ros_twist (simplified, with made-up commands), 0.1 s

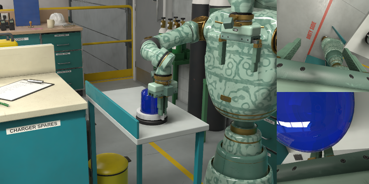R 513 -14 935, 0 0 -100, -100 5 0, 6. L 497 310 1183, 0 0 -100, 0 -100 0, 110. Base. Camera 1392 986 1435, -58 -76 -30, -80 61 0

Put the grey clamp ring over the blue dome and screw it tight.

right_twist: {linear: {x: 0.059, y: -0.011, z: -0.001}, angular: {x: -0.02, y: -0.09, z: -0.85}}
right_gripper: {position: 0.000}
left_twist: {linear: {x: 0.000, y: 0.000, z: 0.000}, angular: {x: 0.00, y: 0.00, z: 0.00}}
left_gripper: {position: 0.110}
cmd_vel: {linear: {x: 0.000, y: 0.000}, angular: {z: 0.00}}
